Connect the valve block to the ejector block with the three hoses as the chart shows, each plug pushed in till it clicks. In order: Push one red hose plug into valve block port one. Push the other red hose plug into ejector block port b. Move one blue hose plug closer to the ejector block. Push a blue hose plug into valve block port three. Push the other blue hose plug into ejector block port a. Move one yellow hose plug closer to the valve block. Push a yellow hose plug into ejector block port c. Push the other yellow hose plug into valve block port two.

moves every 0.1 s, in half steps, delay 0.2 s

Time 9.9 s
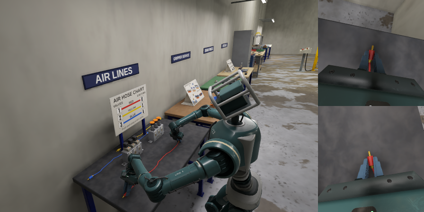C521 R532716581526589538581502441015e588646578 L437718443473589462419500558015e486659397

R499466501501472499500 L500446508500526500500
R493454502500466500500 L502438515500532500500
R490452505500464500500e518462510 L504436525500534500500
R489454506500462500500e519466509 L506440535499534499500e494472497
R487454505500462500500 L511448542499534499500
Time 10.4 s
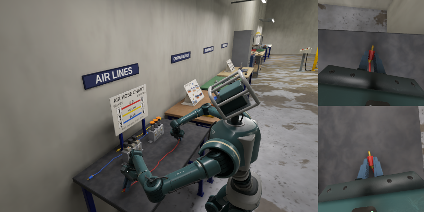C521 R532709581518589542592500460015e591641580 L437707445465588469433500574017e485654393

R485454505499462501500 L512450549500534500500
R482456508500464500500 L514454553500536500500
R482458508500464500500 L514454553500536500500
R481458507500462500500 L515458554500534500500
R479458508500462500500 L516460557500534500500
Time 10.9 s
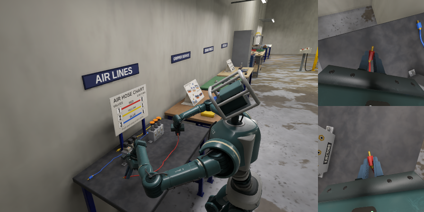C521 R528697583503589546600500493015e596634582 L440693457457588481459500591015e483649396

R476458508500464500500 L516466560500534500500
R475460510499464501500 L517476564500534500500
R471466511499462501500 L519488566500534500500
R467476513500462500500 L520498567501534501500
R462496515500464500500 L520512567501536501500
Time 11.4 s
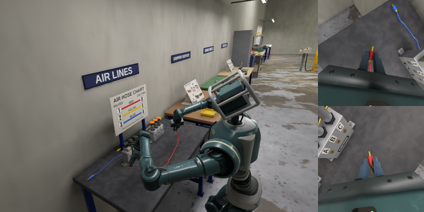C521 R522686585488589544596500527015e600630583 L444685473454589495489500599015e482646403

R462516512500464500500e500500500 L519524566500536500500
R469532510500462500500 L517532561500534500500
R474538508499462501500 L517538559500534500500
R479542505499462501500 L518542554500534500500
R479540505499462501500 L517544553500536500500
